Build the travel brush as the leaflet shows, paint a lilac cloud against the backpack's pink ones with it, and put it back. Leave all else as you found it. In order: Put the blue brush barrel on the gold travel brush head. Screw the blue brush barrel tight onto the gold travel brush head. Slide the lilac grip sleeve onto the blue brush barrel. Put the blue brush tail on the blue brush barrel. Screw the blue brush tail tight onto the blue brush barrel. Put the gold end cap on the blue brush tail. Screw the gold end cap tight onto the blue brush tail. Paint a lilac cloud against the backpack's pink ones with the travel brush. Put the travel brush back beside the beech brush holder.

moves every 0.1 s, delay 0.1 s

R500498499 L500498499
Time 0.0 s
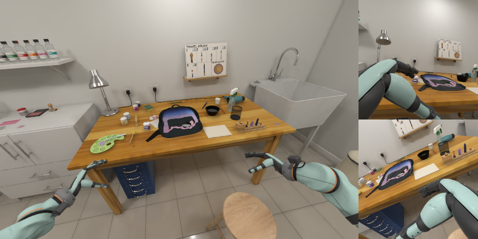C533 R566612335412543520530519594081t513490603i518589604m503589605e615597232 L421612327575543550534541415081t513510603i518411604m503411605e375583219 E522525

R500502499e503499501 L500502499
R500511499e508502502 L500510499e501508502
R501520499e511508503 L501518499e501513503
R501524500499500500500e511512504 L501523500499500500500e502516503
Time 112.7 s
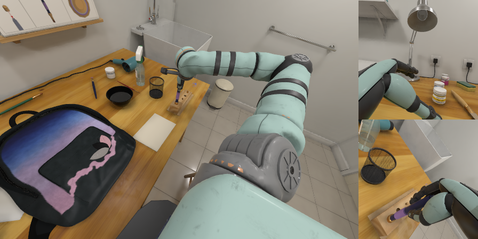C550 R518592373500600500516500599007t512531604i522552606m504548604e586534330 L388603168470543585591541511081t513510603i518411604m503411605e480568098 E445543

R501498499499460500500t500496500i500504500m500505500
R501498499500451501500
R501498499500450501500t500496500i499502499
R501498500500450500500i499500500m501501501
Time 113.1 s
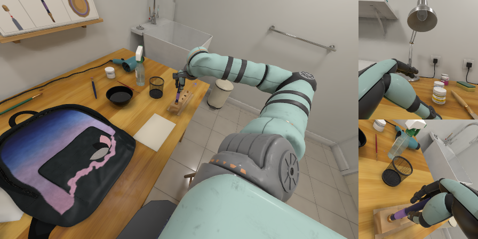C550 R518592373500600500466501594014t511528604i522555606m504553604e595544323 L388602168470543585591541511081t513510603i518411604m503411605e479568098 E445543

R501498500500449501500t501497501m501501501
R500497500500449501500
R500497500500450501500i499499500m500501501
R500498500500450501500
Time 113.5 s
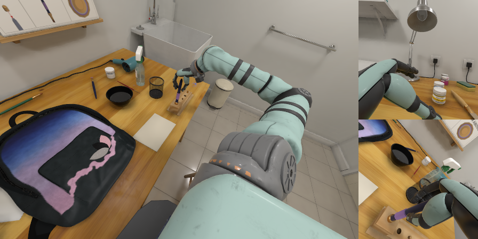C550 R518592373501600500410501544018t512524604i521556606m505554605e598552321 L388602168470543585591541511081t513510603i518411604m503411605e479568098 E445543

R500498500500449501500
R500498499499449500500
R500497499499453500500
R500496500500472501500
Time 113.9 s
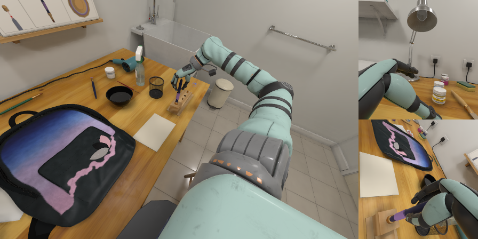C550 R518592373500600500405500469019t512524605i520555606m505555605e588553330 L388602168470543585591541511081t513510603i518411604m503411605e479568098 E445543

R501496500500491500500
hold
hold
hold
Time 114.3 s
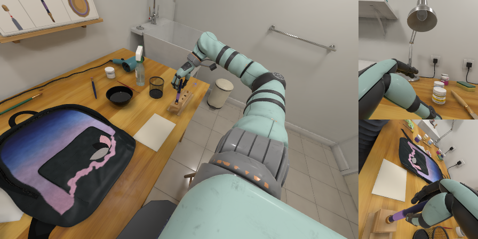C550 R519592373500600500416500446019t512524605i520555606m505555605e583550333 L388602168470543585591541511081t513510603i518411604m503411605e480568098 E445543

hold
R500499499t500506500i500494500m500495500
R500499499
Rt500506500i500494500m500495500
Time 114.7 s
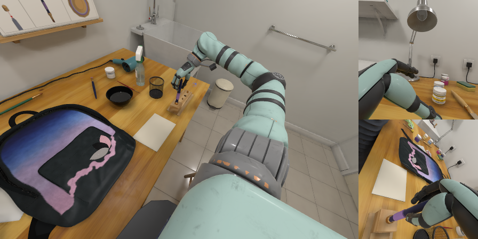C550 R518592373500600500416500446017t512525605i520554606m505554606e583550333 L388602168470543585591541511081t513510603i518411604m503411605e480568098 E445543

Rt501503499i500498499m500498499
Rt501511496i499494498m500495498
Rt502519492i498491496m500492495
Rt502522491i498489496m499490495
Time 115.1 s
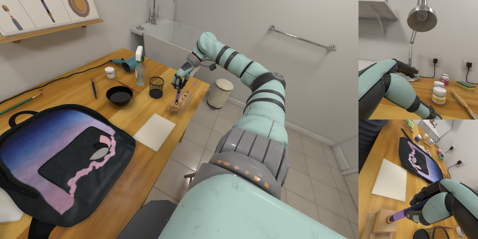C550 R518592373500600500416500446009t513528605i520550606m505550605e583550333 L388602168470543585591541511081t513510603i518411604m503411605e479568098 E445543

Rt503521491i498488495m499490495
R500499499m499489495
R500501499
R501501499500511500500
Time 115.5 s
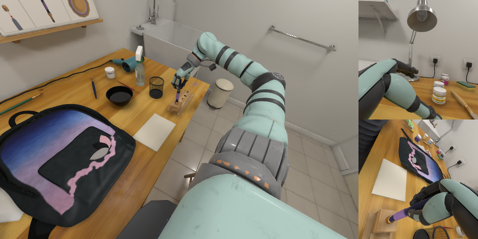C550 R518592373500600500416500446005t512531604i520548605m504549605e583550333 L388602168470543585591541511081t513510603i518411604m503411605e480568098 E445543

R501501499500531500500
R501501499500545500500
R502501499501550500500
R502501500501551500500e525501477
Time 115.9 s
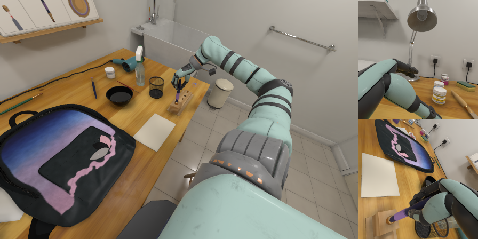C550 R518592373501600500401500484004t512532604i521548605m504549604e590553328 L388602168470543585591541511081t513510603i518411604m503411605e479568098 E445543

R501501500500551501500t502519492m500491496
R500502499500550501500
R500502499500550500500
R500502499500550500500
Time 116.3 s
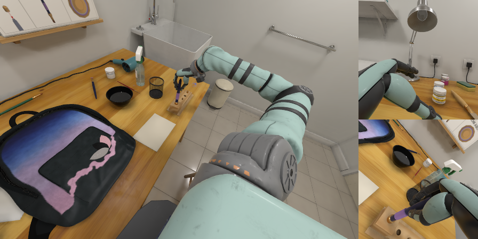C550 R518593373500600500413501549004t512532604i521548605m504549605e598549321 L388603168470543585591541511081t513510603i518411604m503411605e479569098 E445543

R500502500501550500500
R500502500501551500500t505518492i497491496
R500502500500551500500
R500501501501539500500
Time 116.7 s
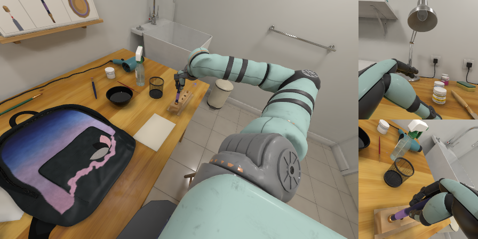C550 R518593373500600500481500598004t510532603i521547605m504550605e593539325 L388603168470543585591541512081t513510603i518411604m503411605e479569098 E445543

R501501501501519499500
R501501500t506519492i497489496m501489495
hold
hold
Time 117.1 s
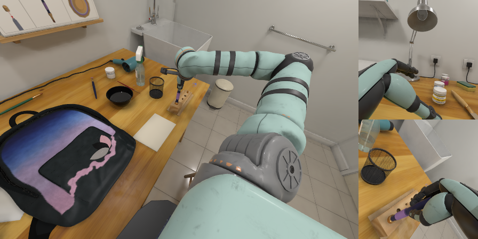C550 R518593373500600501516499599004t510532603i520548605m504550605e585533330 L388603168470543585591541512081t513510603i518411604m503411605e480569098 E445543

Rt503510496i499493497m500494497
R501500500t499500500i500499500m499500500
Rt499499500i500501500m499501500
R501499499500497500500t500499500i500502500m500502500
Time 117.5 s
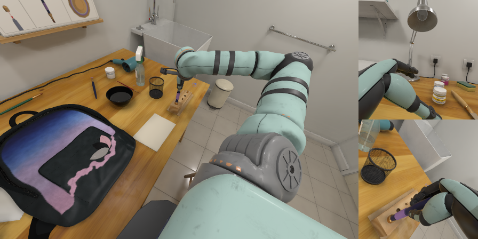C550 R518593373500600500516499599005t511531603i520549605m504550605e585533330 L388603168470543585591541511081t513510603i518411604m503411605e479569098 E445543

R501498499499479500500t500498500i500502500m500502500
R501498499499460500500t500498500i500503500m500503500
R502498499500451501500t500497500i500504500m500504500
R502498500500449501500i500503500
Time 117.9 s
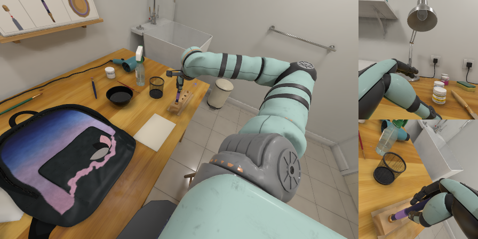C550 R518592373501600499485501599010t510529604i520552605m504553605e592538326 L388603168470543585591541511081t513510603i518411604m503411605e480568098 E445543

R501498500500450501500t501497500m501501500e515527487
R501498500500450501500t502497501
R501498500500450501500t502497501
R500498501500450501500m501500500
